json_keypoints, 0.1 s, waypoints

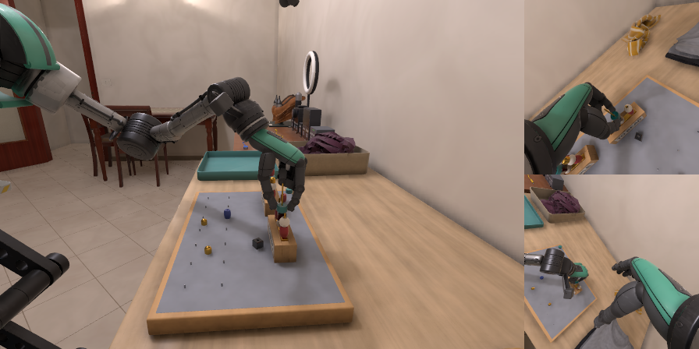R 552 4 426, 0 0 -100, 86 52 0, 96, tips 15 -12 123, 21 106 124, 4 106 125, -13 107 122, -28 104 102. L 611 89 114, 0 -15 -99, -99 17 -3, 8, tips 15 -30 124, 15 -61 125, 6 -45 62, -10 -42 56, -22 -42 51. Camera 576 -359 319, -1 95 -32, 100 1 1
{"right": {"points": [552.8, 4.1, 546.0, 502.6, -26.0, 426.2, 602.0, 33.9, 425.8], "thumb": [14.9, -12.0, 123.1], "index": [21.1, 105.6, 124.2], "middle": [3.9, 106.3, 125.3], "ring": [-12.5, 106.7, 121.6], "little": [-28.1, 104.4, 102.2]}, "left": {"points": [610.5, 106.2, 232.5, 597.0, 90.9, 113.5, 624.3, 86.2, 114.2], "thumb": [15.3, -30.2, 123.7], "index": [15.4, -61.0, 125.5], "middle": [6.4, -44.8, 62.3], "ring": [-10.3, -41.9, 56.1], "little": [-21.8, -41.5, 51.1]}}

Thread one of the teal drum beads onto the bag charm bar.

{"right": {"points": [552.7, 4.5, 545.3, 502.4, -25.1, 425.5, 602.1, 34.1, 425.1]}, "left": {"points": [610.6, 106.2, 232.5, 600.8, 90.2, 113.6, 620.5, 86.8, 114.1], "thumb": [15.3, -35.2, 122.7], "index": [16.7, -53.8, 122.9], "middle": [6.4, -44.8, 62.2], "ring": [-10.5, -42.1, 55.7], "little": [-21.1, -40.7, 51.9]}}
